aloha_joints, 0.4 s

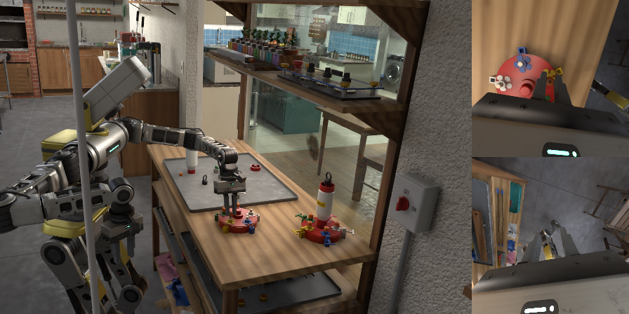R joints 102 93 -98 130 -88 93 -113, 297 -362 101, 0 0 -100, -50 -87 0, 37. L joints 81 19 -79 74 -98 78 -8, 549 25 78, 14 -27 -95, -88 -48 1, 16. Torso joints 420. Base. Camera 736 -1314 796, -12 93 -35, 99 15 5
[1.418, 0.332, -1.379, 1.294, -1.704, 1.364, -0.131, 0.14, 1.779, 1.616, -1.707, 2.267, -1.532, 1.631, -1.965, 0.33, 0.420, 0.000, 0.000, 0.000]

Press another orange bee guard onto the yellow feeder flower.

[1.400, 0.332, -1.387, 1.292, -1.716, 1.345, -0.134, 0.07, 1.779, 1.616, -1.707, 2.267, -1.532, 1.631, -1.965, 0.33, 0.420, 0.000, 0.000, 0.000]
